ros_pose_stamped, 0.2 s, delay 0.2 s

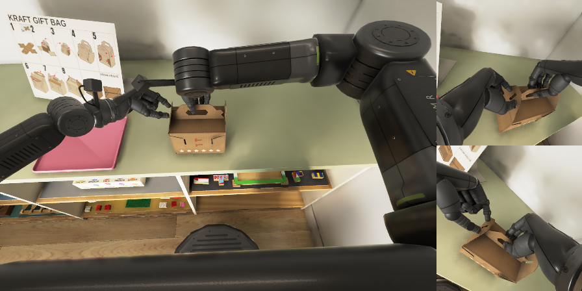R 461 58 976, 0 0 -100, 99 11 0, 0, tips 15 37 123, 21 52 125, 4 51 124, -13 49 121, -28 50 109. L 459 137 973, -1 -83 -56, -100 1 0, 12, tips 14 -28 125, 15 -65 126, 6 -43 74, -10 -40 66, -22 -40 59. Base. Head -2 57. Camera 74 -1 1389, 52 -2 -85, -4 -100 0
right_pose: {position: {x: 0.4609, y: 0.0576, z: 0.9763}, orientation: {x: 0.666, y: 0.746, z: 0.001, w: 0.001}}
right_gripper: {position: 0.0000}
right_thumb: {thumb_x: 0.0148, thumb_y: 0.0370, thumb_z: 0.1230}
right_index: {index_x: 0.0210, index_y: 0.0524, index_z: 0.1249}
right_middle: {middle_x: 0.0043, middle_y: 0.0512, middle_z: 0.1243}
right_ring: {ring_x: -0.0126, ring_y: 0.0487, ring_z: 0.1208}
right_little: {little_x: -0.0281, little_y: 0.0495, little_z: 0.1094}
left_pose: {position: {x: 0.4587, y: 0.1370, z: 0.9725}, orientation: {x: 0.621, y: -0.629, z: 0.330, w: 0.333}}
left_gripper: {position: 0.0115}
left_thumb: {thumb_x: 0.0145, thumb_y: -0.0278, thumb_z: 0.1247}
left_index: {index_x: 0.0151, index_y: -0.0652, index_z: 0.1258}
left_middle: {middle_x: 0.0060, middle_y: -0.0434, middle_z: 0.0741}
left_ring: {ring_x: -0.0098, ring_y: -0.0401, ring_z: 0.0660}
left_little: {little_x: -0.0216, little_y: -0.0395, little_z: 0.0590}
base: {forward: 0.0000, left: 0.0000, turn_left: 0.000}
head: {pan: -0.040, tilt: 0.993}

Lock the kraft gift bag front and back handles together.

right_pose: {position: {x: 0.4600, y: 0.0577, z: 0.9712}, orientation: {x: 0.666, y: 0.746, z: -0.001, w: 0.000}}
right_thumb: {thumb_x: 0.0160, thumb_y: 0.0474, thumb_z: 0.1195}
right_index: {index_x: 0.0204, index_y: 0.0470, index_z: 0.1227}
right_middle: {middle_x: 0.0039, middle_y: 0.0497, middle_z: 0.1238}
right_ring: {ring_x: -0.0121, ring_y: 0.0474, ring_z: 0.1205}
right_little: {little_x: -0.0275, little_y: 0.0501, little_z: 0.1094}
left_pose: {position: {x: 0.4589, y: 0.1199, z: 0.9717}, orientation: {x: 0.619, y: -0.629, z: 0.329, w: 0.335}}
left_gripper: {position: 0.0119}
left_thumb: {thumb_x: 0.0146, thumb_y: -0.0277, thumb_z: 0.1247}
left_index: {index_x: 0.0150, index_y: -0.0649, index_z: 0.1258}
left_middle: {middle_x: 0.0059, middle_y: -0.0435, middle_z: 0.0743}
left_ring: {ring_x: -0.0098, ring_y: -0.0399, ring_z: 0.0654}
left_little: {little_x: -0.0214, little_y: -0.0395, little_z: 0.0591}
base: {forward: 0.0001, left: 0.0001, turn_left: 0.000}
